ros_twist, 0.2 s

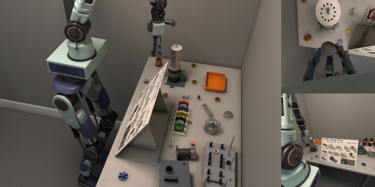R 371 215 206, 0 1 -100, 47 -88 -1, 57. Base. Camera 697 -1123 1109, -22 71 -66, 95 30 0

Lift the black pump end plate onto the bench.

twist: {linear: {x: -0.005, y: -0.002, z: -0.230}, angular: {x: 0.00, y: 0.00, z: 0.00}}
gripper: {position: 0.048}
cmd_vel: {linear: {x: 0.000, y: 0.000}, angular: {z: 0.00}}
